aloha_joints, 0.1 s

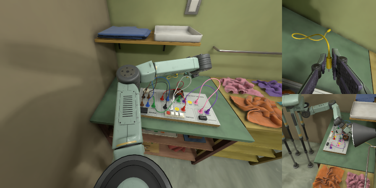R joints -2 103 87 91 121 75 -101, 772 -459 145, 67 -30 -68, -4 -93 37, 13. Torso joints 562. Base. Camera 237 -15 516, 71 -13 -69, -18 -98 0
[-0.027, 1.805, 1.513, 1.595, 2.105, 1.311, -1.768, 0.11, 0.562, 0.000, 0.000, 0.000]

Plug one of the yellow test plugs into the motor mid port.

[-0.019, 1.868, 1.519, 1.684, 2.114, 1.361, -1.732, 0.09, 0.562, 0.000, 0.000, 0.000]
